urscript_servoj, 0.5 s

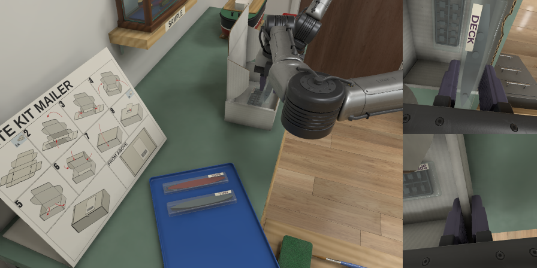R joints 112 -3 -126 97 88 -49 85, 506 86 858, 33 9 -94, 26 -96 0, 9. L joints 91 57 -90 117 91 -91 -15, 459 264 912, 0 0 -100, -97 -25 0, 28. Torso joints 381. Base. Camera 158 1059 1451, 42 -62 -66, -82 -57 0
servoj([1.9632, -0.0441, -2.1990, 1.6873, 1.5321, -0.8530, 1.4791]) # right
rq_move(230) # right
servoj([1.5851, 0.9918, -1.5713, 2.0438, 1.5822, -1.5817, -0.2662]) # left
rq_move(178) # left
set_torso([0.381])
set_base([0.000, 0.000, 0.0000])

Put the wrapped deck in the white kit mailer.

servoj([1.9649, -0.0440, -2.1982, 1.6879, 1.5347, -0.8554, 1.4773]) # right
rq_move(237) # right
servoj([1.5085, 0.8168, -1.6035, 1.8361, 1.5086, -1.5064, -0.2972]) # left
rq_move(184) # left
